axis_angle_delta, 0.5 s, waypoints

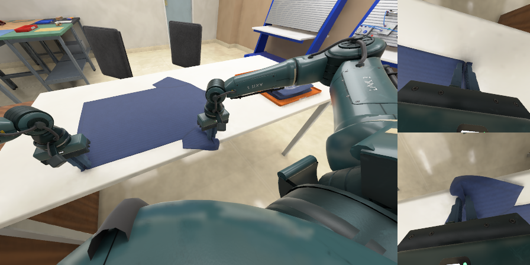R 420 -244 14, 0 0 -100, 1 100 0, 10. L 493 227 15, 1 0 -100, 0 100 0, 10. Base. Camera 101 -34 432, 62 -30 -72, -43 -90 0

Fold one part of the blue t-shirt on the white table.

right position: 0.0 0.5 -0.2; rotation: 0.48 0.86 -0.16 0.4; gripper: 0.7
left position: -0.1 -0.5 -0.2; rotation: -0.36 0.78 -0.51 0.6; gripper: 0.7
base: 0.0 0.0 0.0
